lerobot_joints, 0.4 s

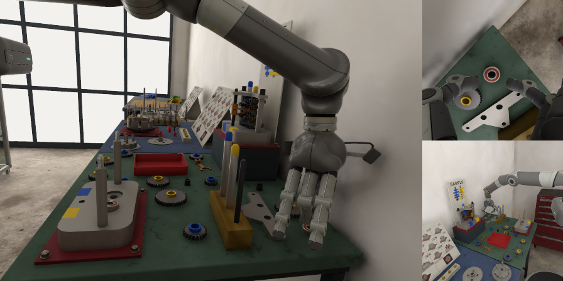R joints 19 83 -24 38 3 67 96, 741 -369 40, 4 -12 -99, -84 -55 3, 45, tips 0 -35 158, 30 125 157, 0 33 160, -30 121 160. Torso joints 885. Base. Camera 356 -711 300, 37 89 -25, 93 -37 8
{"j1.pos": 18.9, "j2.pos": 82.6, "j3.pos": -23.5, "j4.pos": 38.4, "j5.pos": 3.2, "j6.pos": 66.7, "j7.pos": 96.0, "grip.pos": 30, "thumb_x.pos": 0.0, "thumb_y.pos": -35.4, "thumb_z.pos": 158.1, "index_x.pos": 30.3, "index_y.pos": 124.6, "index_z.pos": 156.8, "middle_x.pos": 0.0, "middle_y.pos": 33.3, "middle_z.pos": 160.0, "ring_x.pos": -30.3, "ring_y.pos": 121.4, "ring_z.pos": 160.0, "t1.pos": 884.8, "forward.pos": 0.0, "left.pos": 0.0, "turn_left.pos": 0.0}

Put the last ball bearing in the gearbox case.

{"j1.pos": 19.5, "j2.pos": 85.9, "j3.pos": -23.5, "j4.pos": 35.2, "j5.pos": 3.4, "j6.pos": 66.2, "j7.pos": 96.8, "grip.pos": 30, "thumb_x.pos": 0.0, "thumb_y.pos": -34.5, "thumb_z.pos": 158.1, "index_x.pos": 30.3, "index_y.pos": 125.4, "index_z.pos": 156.9, "middle_x.pos": 0.0, "middle_y.pos": 31.6, "middle_z.pos": 160.1, "ring_x.pos": -30.3, "ring_y.pos": 125.7, "ring_z.pos": 155.8, "t1.pos": 884.9, "forward.pos": 0.0, "left.pos": 0.0, "turn_left.pos": 0.0}
